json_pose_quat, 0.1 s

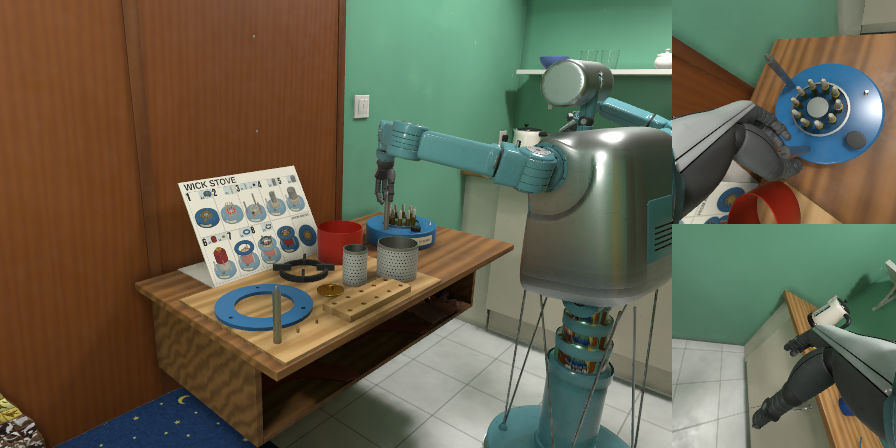R 423 -521 284, 0 0 -100, 88 -48 0, 96, tips 15 -12 123, 21 106 124, 4 106 125. L 576 248 169, -36 11 -93, -88 28 37, 33, tips 15 -23 124, 22 -71 125, 4 -71 125. Base. Camera -561 1283 538, 77 -56 -29, -58 -81 2
{"right": {"position": [0.423, -0.521, 0.284], "rotation": [0.001, 0.860, 0.510, 0.001], "gripper": 0.096, "thumb": [0.015, -0.012, 0.123], "index": [0.021, 0.106, 0.124], "middle": [0.004, 0.106, 0.125]}, "left": {"position": [0.576, 0.248, 0.169], "rotation": [0.112, 0.578, -0.793, -0.154], "gripper": 0.033, "thumb": [0.015, -0.023, 0.124], "index": [0.022, -0.071, 0.125], "middle": [0.004, -0.071, 0.125]}, "base": [0.000, 0.000, 0.000]}

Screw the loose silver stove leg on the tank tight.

{"right": {"position": [0.423, -0.521, 0.283], "rotation": [0.001, 0.860, 0.511, 0.001]}, "left": {"position": [0.577, 0.248, 0.168], "rotation": [0.146, 0.756, -0.627, -0.121]}}
